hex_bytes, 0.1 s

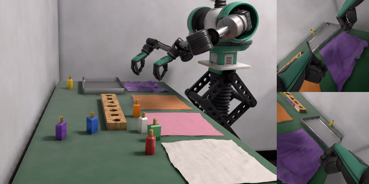R 15 297 1696, 4 100 -3, -90 3 -44, 0, tips 13 48 120, 22 50 125, 3 51 125, -13 51 121, -28 53 109. L 136 285 1506, 1 100 4, 100 -1 5, 0, tips 12 -42 122, 22 -47 125, 3 -51 126, -13 -51 122, -28 -53 109. Base. Camera 370, 1 24 97, 100 -5 0

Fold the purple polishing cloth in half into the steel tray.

8077E780D800800800DE17EF7038308218D181B7FC8CE81780086680080088280080C7DA8078027FC816C537FF8A880C8017608107F374D80D8007738007F378A80D800800800
